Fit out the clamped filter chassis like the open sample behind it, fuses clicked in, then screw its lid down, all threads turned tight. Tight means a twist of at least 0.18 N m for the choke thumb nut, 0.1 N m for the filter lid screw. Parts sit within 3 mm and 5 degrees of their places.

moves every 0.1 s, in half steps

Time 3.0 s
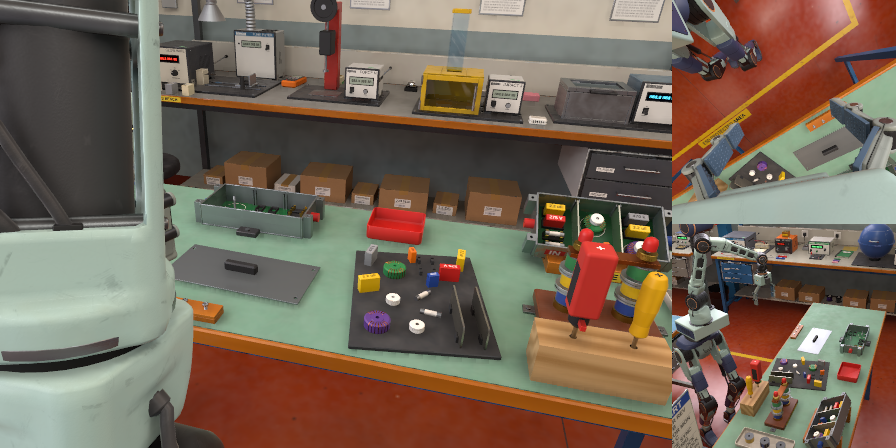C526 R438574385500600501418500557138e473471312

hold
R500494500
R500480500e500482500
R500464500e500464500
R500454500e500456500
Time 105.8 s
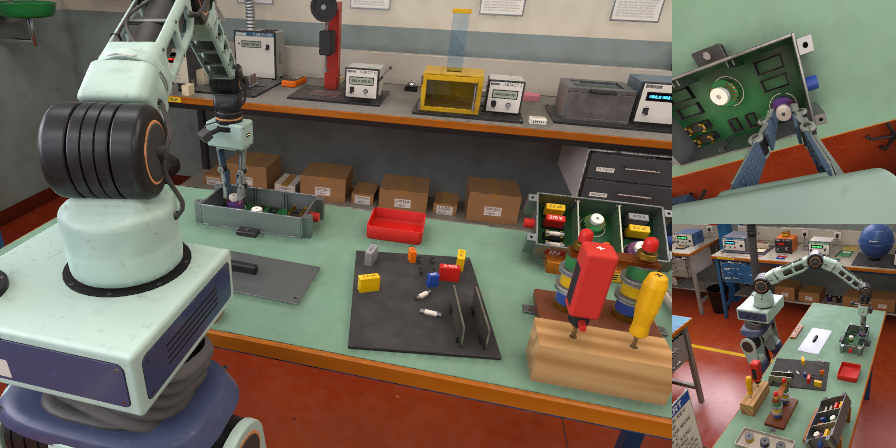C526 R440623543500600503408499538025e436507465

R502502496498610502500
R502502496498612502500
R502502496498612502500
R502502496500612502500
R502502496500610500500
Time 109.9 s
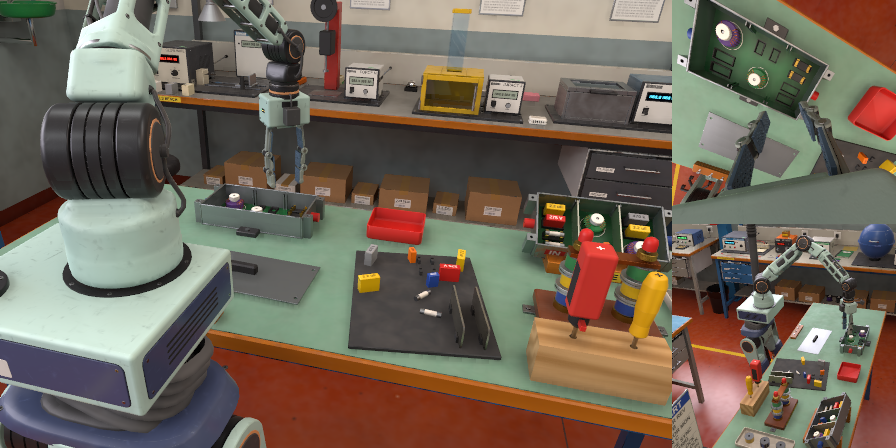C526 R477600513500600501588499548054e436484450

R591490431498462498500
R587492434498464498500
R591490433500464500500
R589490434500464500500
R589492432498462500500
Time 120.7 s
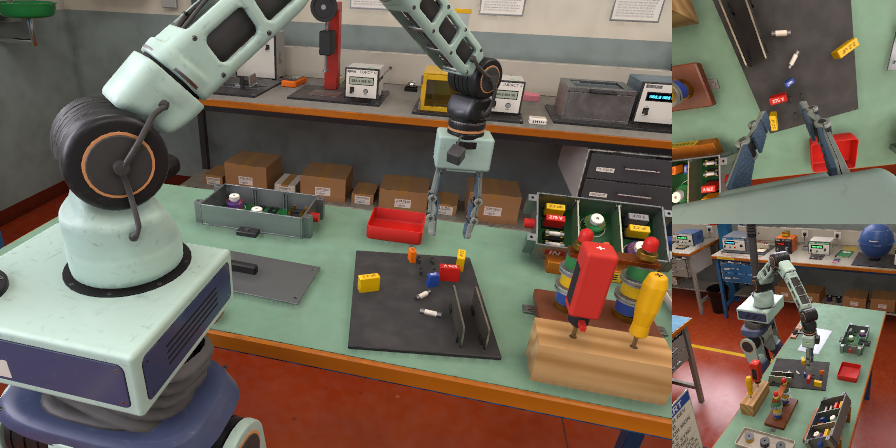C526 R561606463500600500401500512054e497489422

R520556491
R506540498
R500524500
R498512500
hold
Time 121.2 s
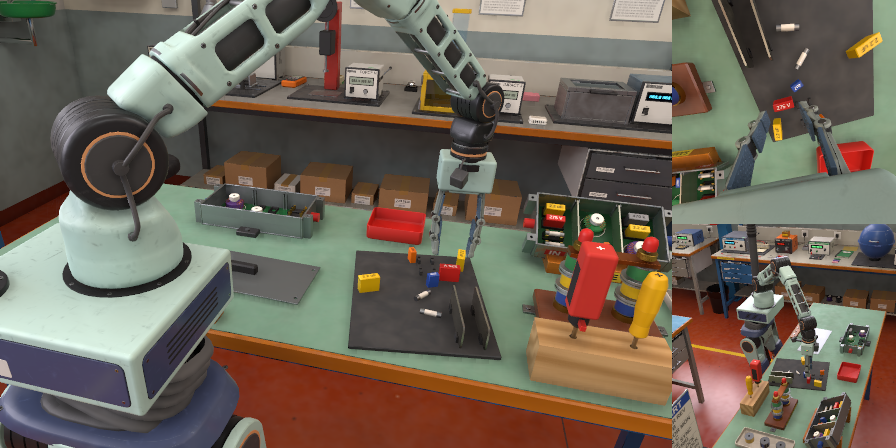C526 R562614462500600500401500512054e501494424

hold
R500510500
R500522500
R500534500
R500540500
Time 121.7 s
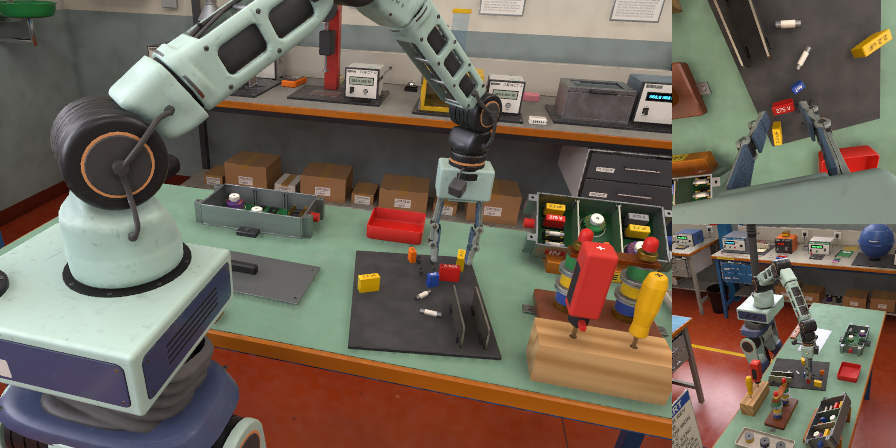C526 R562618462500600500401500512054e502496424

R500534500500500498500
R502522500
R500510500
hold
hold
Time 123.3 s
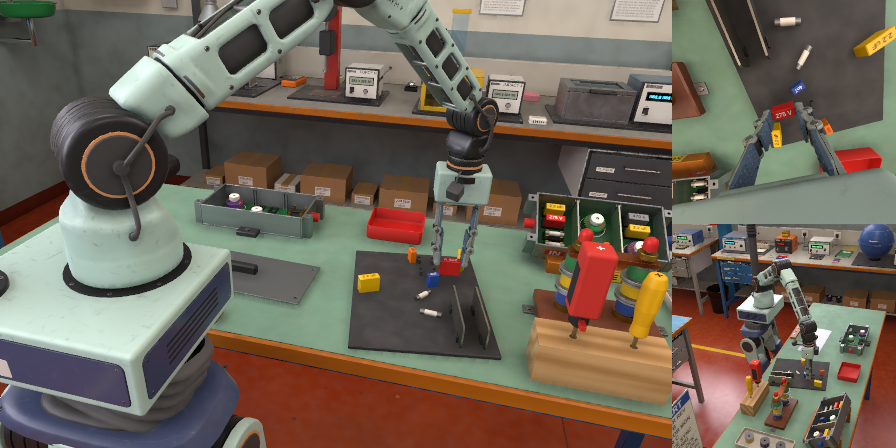C526 R561618463501600500401501512039e502496425

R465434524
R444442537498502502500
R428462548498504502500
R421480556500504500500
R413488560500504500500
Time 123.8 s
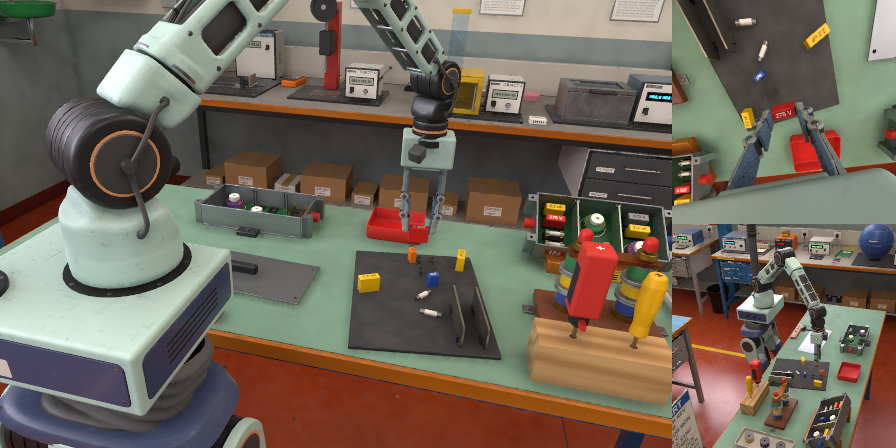C526 R544607475501600500401501515040e490486428

R411490560500504502500
R413492560500504502500
R413492560500504502500
R411492560
R411490562500504500500
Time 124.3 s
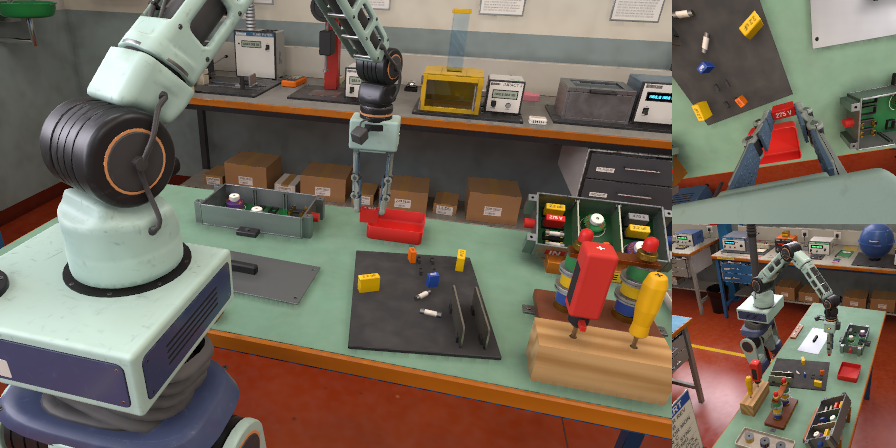C526 R520605492501600500402501518039e478482435

R411490562500504500500
R413492560500504502500
R413492560500504502500
R413492558500504500500
R411494560502504500500
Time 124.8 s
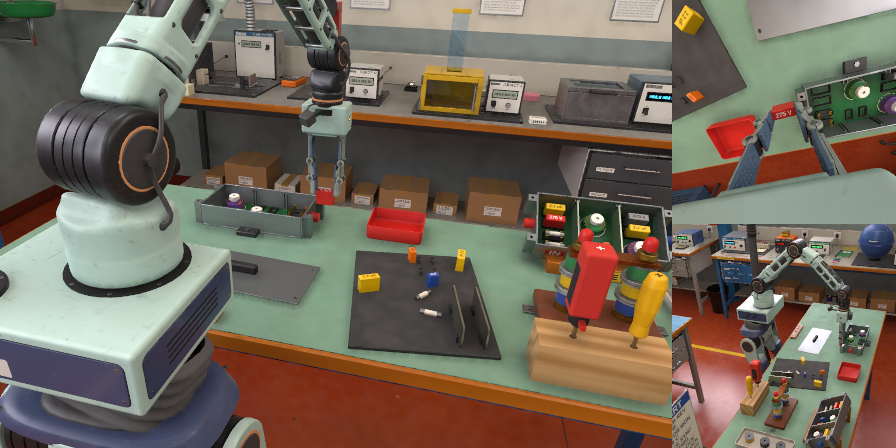C526 R498603507501600500402501522039e466482442

R415504558
R424518552500504502500
R440542541
R456558532
R473560519502500500500
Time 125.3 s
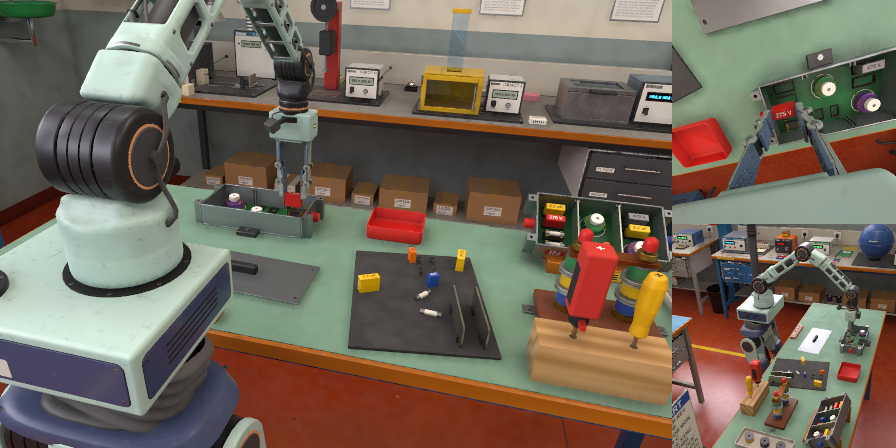C526 R479612520500600500403500524039e458489452

R486552509
R496538502
R500524500
hold
hold
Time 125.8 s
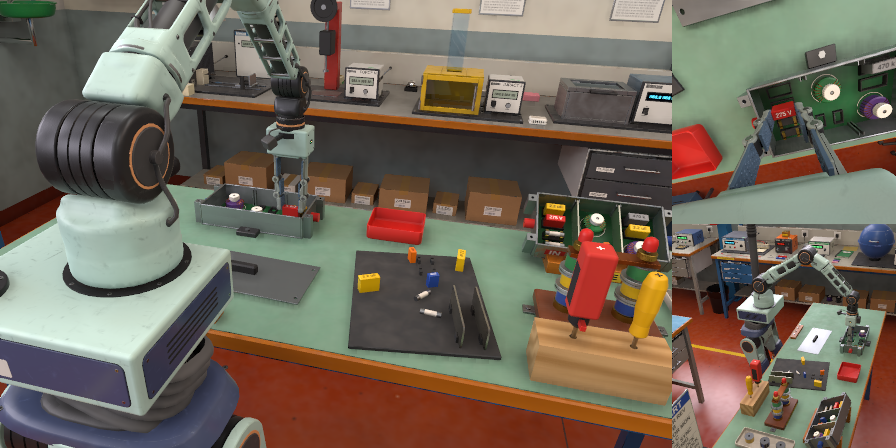C526 R478619521500600501403500524039e458494455

hold
R500500500
hold
R502504500
R502508500
R502516500500502500500
R500522500
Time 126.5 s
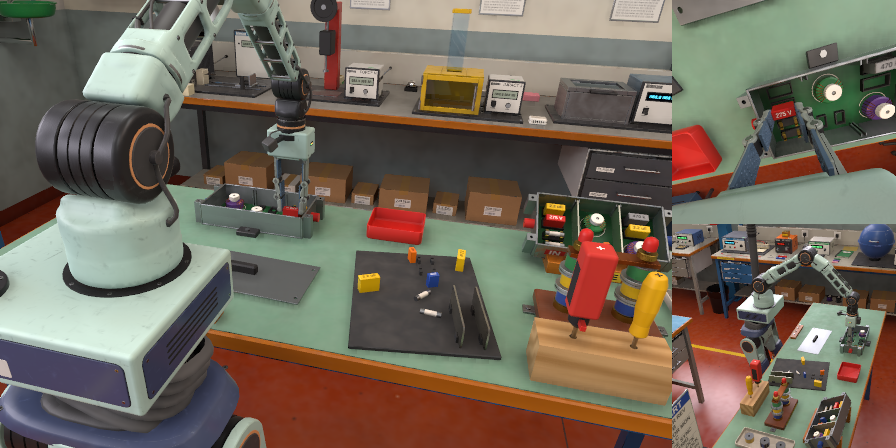C526 R478621521500600501403500525039e458495456

R500520500
R502514500
hold
R500506500
hold
hold
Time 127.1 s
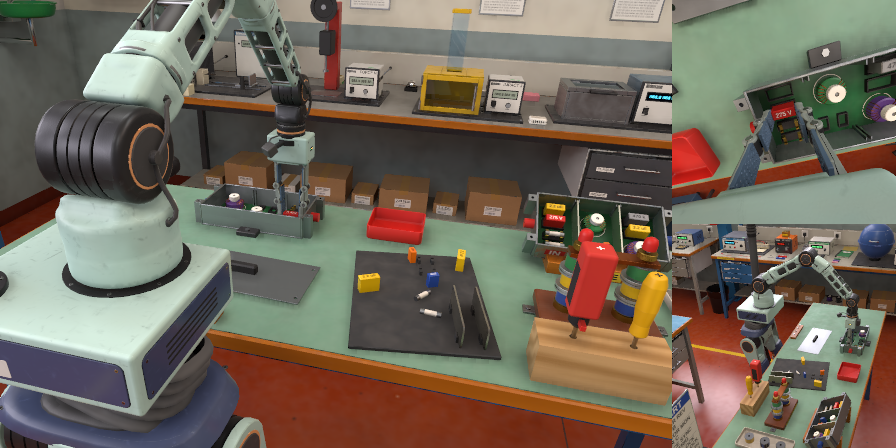C526 R478623521500600501403500525039e458496457

R500506500500500500510
R500506500500500500507
hold
hold
hold
hold
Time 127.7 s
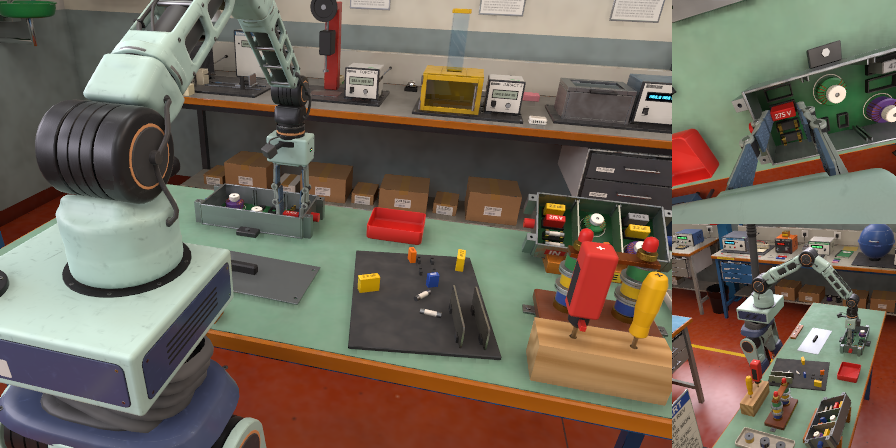C526 R478624521500600501403500525045e458497457

R502484498
R504462498
R510434496500498500500
R519418489500496500500
R539424476500492500500
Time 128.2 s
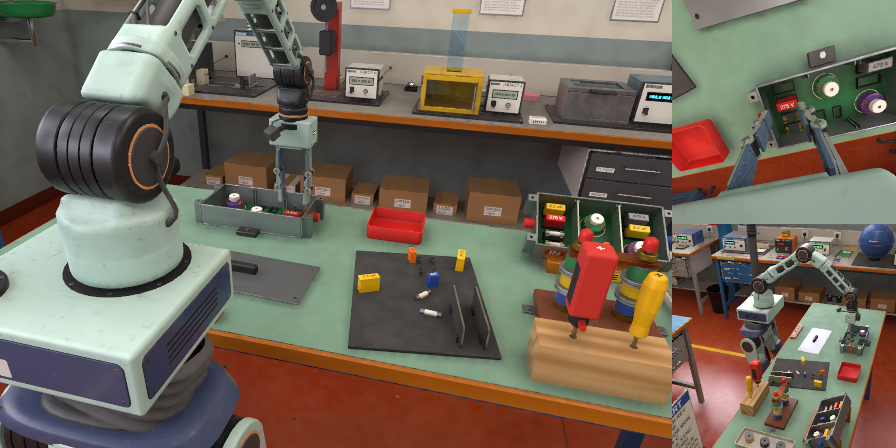C526 R480612520500600501403500524046e458489452

R560438465498488500480
R578464454498486500500
R592480447500484500500
R595488443500484500500
R595490443500484500500
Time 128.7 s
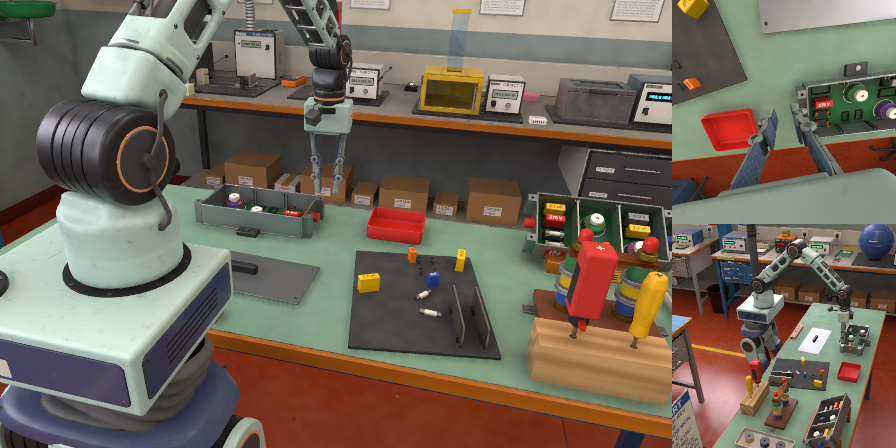C526 R499602508501600501401500512026e468482441

R593490445500482500500
R597490441498482500500
R593490443498484500500
R593492445500484500500
R593500445500484500500
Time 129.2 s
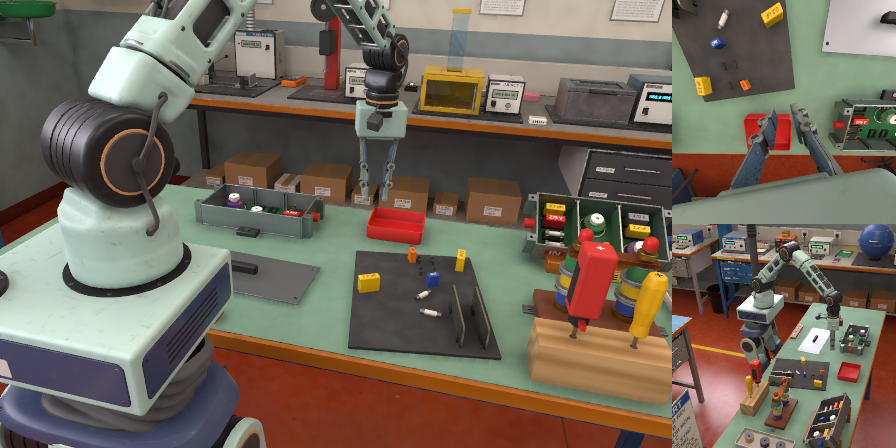C526 R527599491500600501400500495026e481482433

R588512448500484500500
R570534459500486498500
R556556467500490498500
R535560480500494498500
R517556489
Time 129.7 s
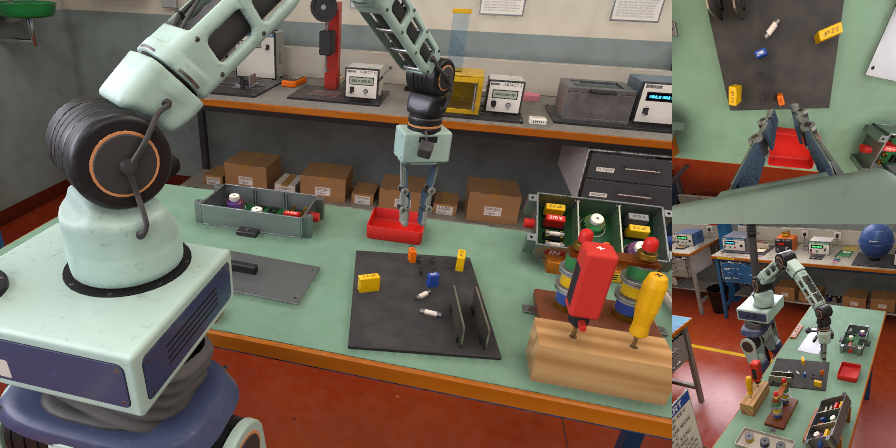C526 R545609480500600500401500483026e493490430

R506540496
R500526500
hold
R498504500
hold
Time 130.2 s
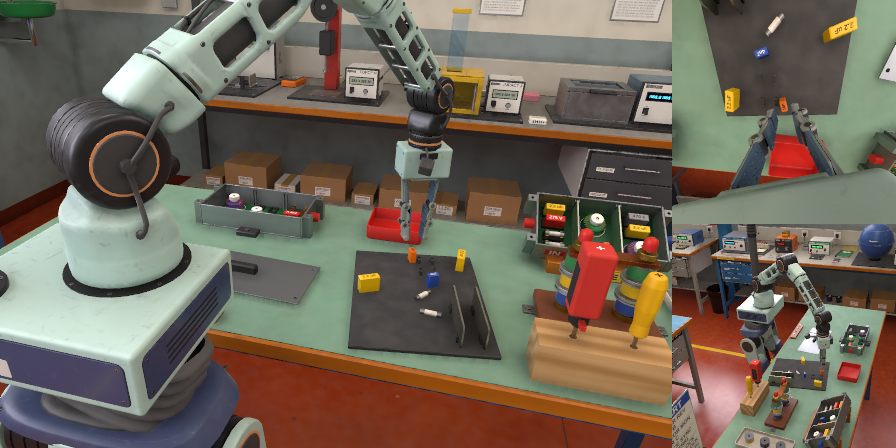C526 R546615480501600500401501483026e494493431

hold
R502510500
R502524500
R502536500
R500540500
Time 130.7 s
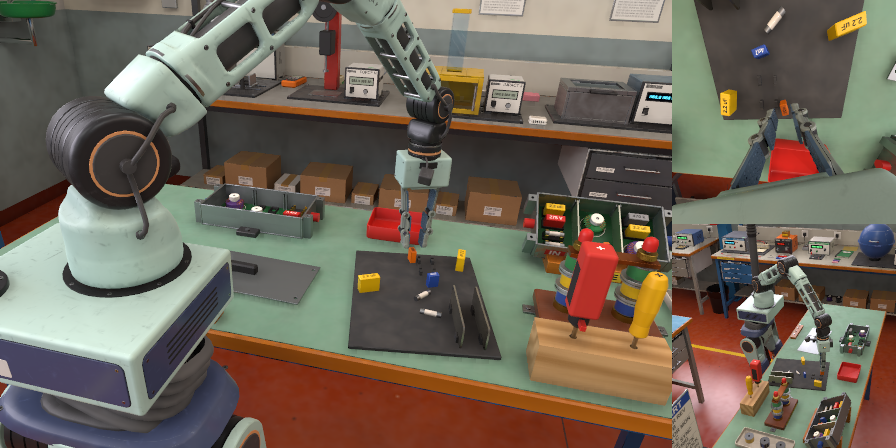C526 R546620480501600500401501483026e496495432

R500534500
R500522500
R500510500
R500504500
hold
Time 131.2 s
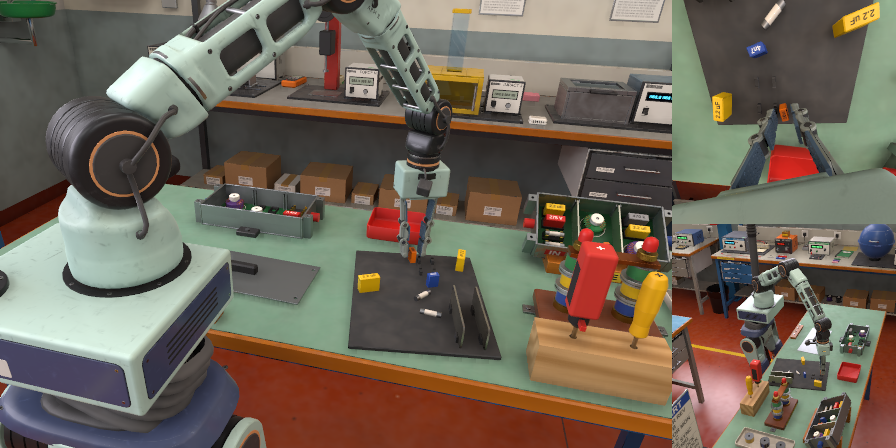C526 R546625480501600500401501483026e497499434

R500500500500500500474
hold
hold
hold
hold
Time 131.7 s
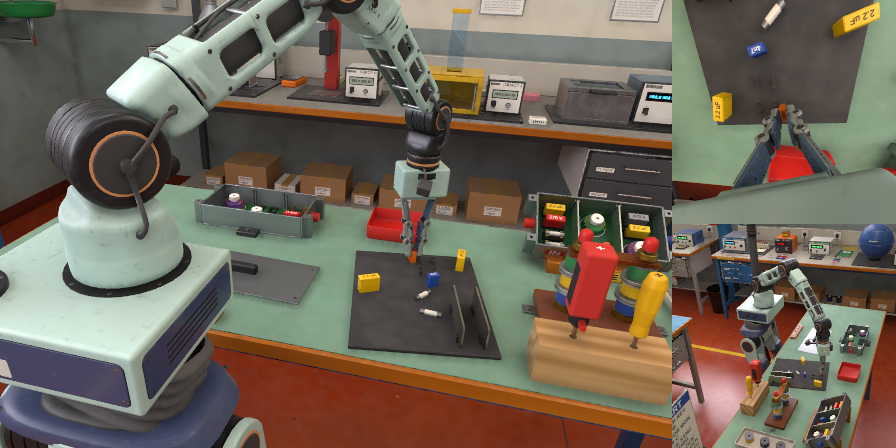C526 R546625480501600500401501483011e497499434

hold
hold
hold
R498482500
R494464504
R479442515500502500500
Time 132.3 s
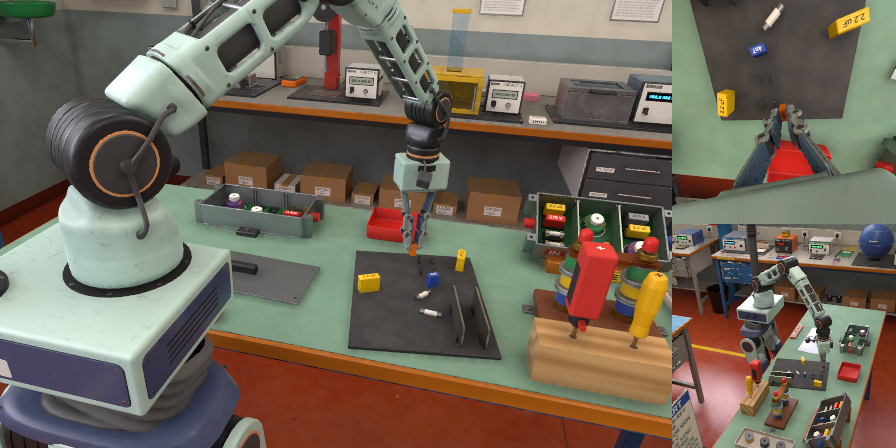C526 R546621480501600501401501483011e496496433

R461434526500504502500
R440442539500508500500
R422462550498510500500
R415482556498512500500
R411490560500512502500
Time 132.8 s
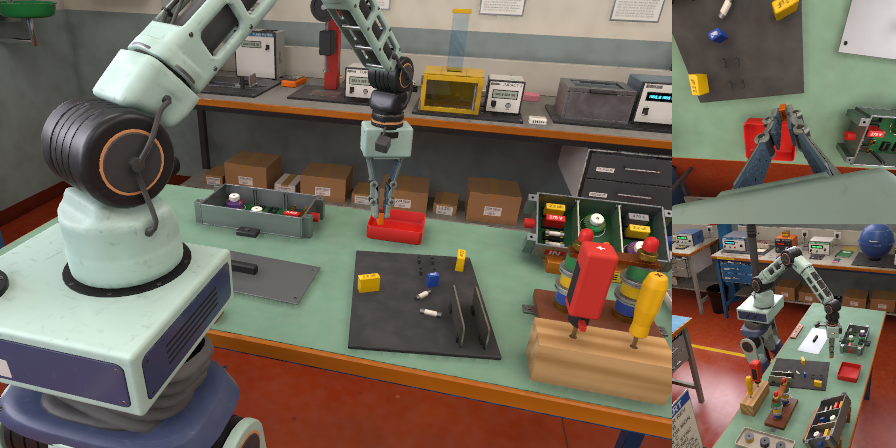C526 R526609493501600500400501492011e484487436

R411492558500512502500
R409492561500512500500
R409492561500512500500
R407492563500512500500
R411492560500512500500
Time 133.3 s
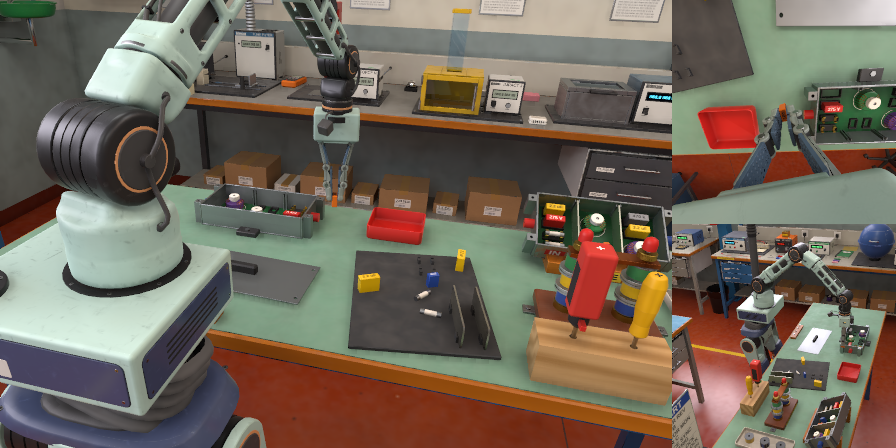C526 R501606510501600500400501504011e470486444

R409494561502514502500
R409494561502512502500
R407494561500512500500
R407494561500512500500
R407494561500512500500
